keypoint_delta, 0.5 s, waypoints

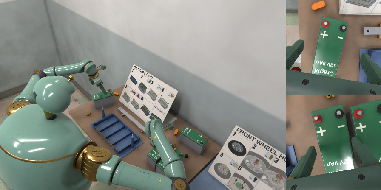R 112 905 687, 22 95 22, 69 1 -72, 69. L -266 868 1152, 30 94 16, 48 0 -88, 110. Base. Camera 1800, 1 62 78, 100 -2 0

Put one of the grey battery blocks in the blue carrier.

R500526501502501498502500498 L500500500 B500500500
